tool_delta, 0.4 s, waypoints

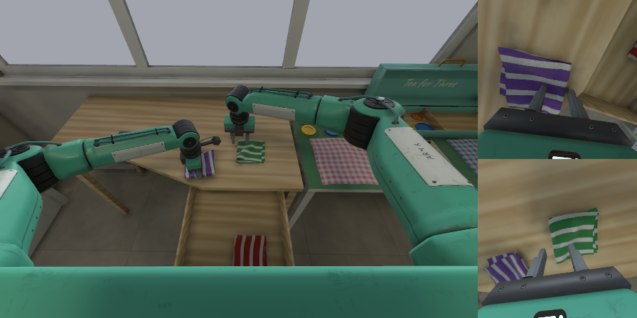R 6 580 545, 2 100 6, 100 -2 -7, 45. L -156 629 424, 4 100 1, 17 0 -99, 44. Base. Head 0 52. Camera 1394, 0 79 61, 100 0 0

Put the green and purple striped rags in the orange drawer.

R508499500500501500500 L501498503500500499500
